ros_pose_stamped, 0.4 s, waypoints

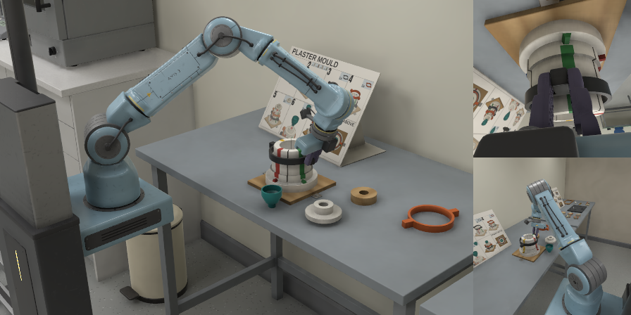R 504 -325 957, 0 37 -93, -100 0 0, 15. Base. Camera -694 -1514 1714, 56 72 -41, 78 -63 -4
pose: {position: {x: 0.5039, y: -0.3249, z: 0.9568}, orientation: {x: -0.696, y: 0.692, z: 0.133, w: 0.136}}
gripper: {position: 0.0151}
base: {forward: 0.0000, left: 0.0000, turn_left: 0.000}

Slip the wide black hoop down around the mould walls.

pose: {position: {x: 0.5030, y: -0.3252, z: 0.9278}, orientation: {x: -0.696, y: 0.693, z: 0.134, w: 0.136}}
gripper: {position: 0.0000}
base: {forward: 0.0000, left: 0.0006, turn_left: 0.000}
